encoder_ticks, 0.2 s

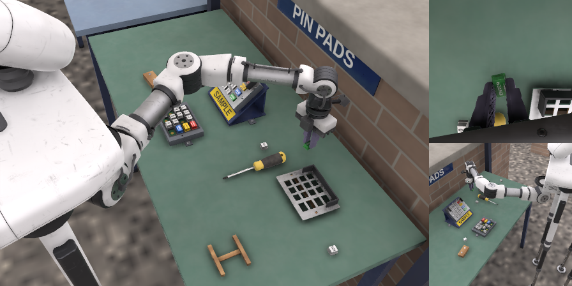R joints -28 98 92 78 -98 -88 -47, 834 -120 59, 2 -1 -100, -5 -100 1, 15. Torso joints 630. Base. Camera 107 -564 913, 43 53 -73, 78 -62 1
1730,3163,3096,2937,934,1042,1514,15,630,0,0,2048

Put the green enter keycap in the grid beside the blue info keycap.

1607,3166,3064,3084,930,1025,1670,10,631,0,0,2048
